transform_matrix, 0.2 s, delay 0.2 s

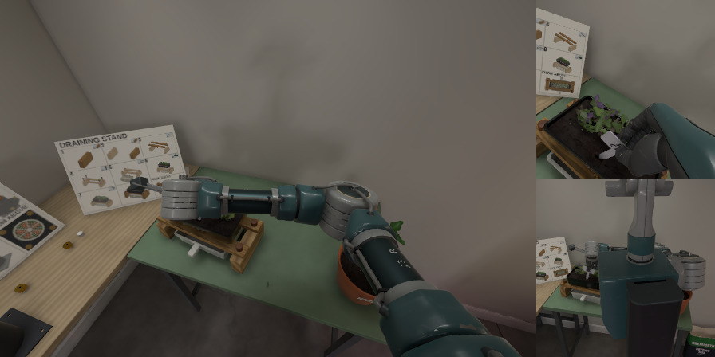R 534 174 224, 14 22 -97, 96 -26 8, 0, tips 15 39 124, 21 52 125, 4 51 124, -12 47 121, -28 49 109. Base. Head -3 43. Camera 137 -5 695, 73 -4 -68, -5 -100 0
matrix: 0.230 0.964 0.136 0.534 0.941 -0.255 0.221 0.174 0.248 0.077 -0.966 0.224; gripper: 0.000; thumb: 0.015 0.039 0.124; index: 0.021 0.052 0.125; middle: 0.004 0.051 0.124; ring: -0.012 0.047 0.121; little: -0.028 0.049 0.109
base: 0.000 0.000 0.000
head: -0.050 0.749

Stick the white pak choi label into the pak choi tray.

matrix: 0.243 0.964 0.105 0.536 0.956 -0.256 0.144 0.181 0.166 0.066 -0.984 0.224; thumb: 0.015 0.056 0.117; index: 0.020 0.041 0.120; middle: 0.004 0.049 0.123; ring: -0.012 0.044 0.119
head: -0.048 0.749
